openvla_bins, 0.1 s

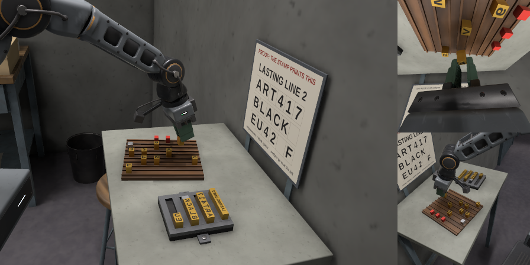R -38 2 923, 22 81 55, -44 -42 79, 15. Camera 1369, 8 -89 -45

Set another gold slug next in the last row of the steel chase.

128 133 120 128 114 122 0
